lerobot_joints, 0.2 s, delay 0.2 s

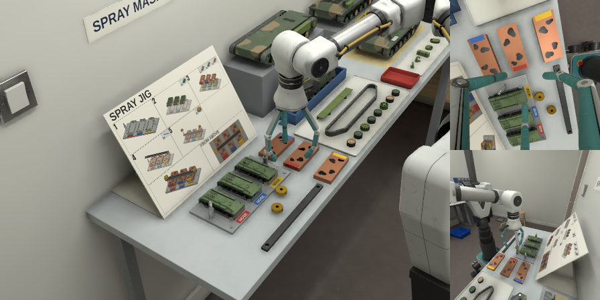R joints 112 43 -108 124 96 -78 -64, 512 -124 884, 0 0 -100, -80 61 0, 84, tips 0 -48 199, 41 24 199, -42 24 199. Torso joints 283. Base. Camera -201 721 1745, 60 -52 -61, -69 -72 -5
{"j1.pos": 111.8, "j2.pos": 43.2, "j3.pos": -107.9, "j4.pos": 124.0, "j5.pos": 96.1, "j6.pos": -77.9, "j7.pos": -64.4, "grip.pos": 48, "thumb_x.pos": 0.0, "thumb_y.pos": -48.4, "thumb_z.pos": 199.1, "index_x.pos": 41.4, "index_y.pos": 24.2, "index_z.pos": 199.2, "middle_x.pos": -41.9, "middle_y.pos": 24.2, "middle_z.pos": 199.2, "t1.pos": 283.1, "forward.pos": 0.0, "left.pos": 0.0, "turn_left.pos": 0.0}

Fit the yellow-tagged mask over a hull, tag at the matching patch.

{"j1.pos": 111.3, "j2.pos": 59.2, "j3.pos": -112.6, "j4.pos": 139.0, "j5.pos": 88.6, "j6.pos": -78.3, "j7.pos": -109.5, "grip.pos": 48, "thumb_x.pos": 0.0, "thumb_y.pos": -48.6, "thumb_z.pos": 199.1, "index_x.pos": 42.4, "index_y.pos": 24.3, "index_z.pos": 199.2, "middle_x.pos": -42.2, "middle_y.pos": 24.3, "middle_z.pos": 199.2, "t1.pos": 283.4, "forward.pos": 0.0, "left.pos": -0.1, "turn_left.pos": 0.0}
